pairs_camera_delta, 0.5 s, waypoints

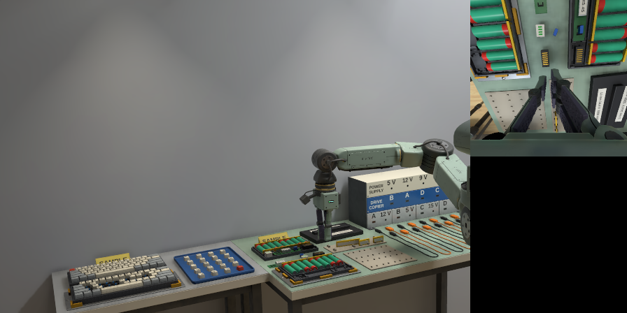R 295 253 1790, 5 98 18, -27 -15 95, 8. Camera 1453, -6 -98 -18

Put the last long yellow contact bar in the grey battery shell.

position x=+82 y=-5 z=+66 rotation rx=+0.4 ry=+2.0 rz=+0.1 grip=+1
